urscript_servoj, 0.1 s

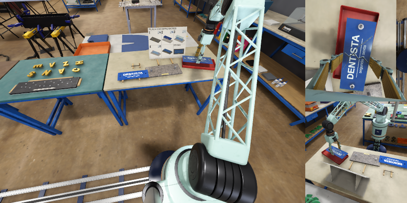R joints 24 58 60 1 63 -99, 953 -408 964, 0 1 -100, -96 26 1, 109. Torso joints 146. Base. Camera 52 199 1565, 57 -9 -81, -15 -99 0
servoj([0.4191, 1.0108, 1.0419, 0.0101, 1.0978, -1.7274])
rq_move(97)
set_torso([0.146])
set_base([0.000, 0.000, 0.0000])

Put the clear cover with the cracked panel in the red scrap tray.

servoj([0.4438, 1.0382, 0.9844, 0.0038, 1.1167, -1.7224])
rq_move(116)
set_base([0.000, 0.000, -0.0001])
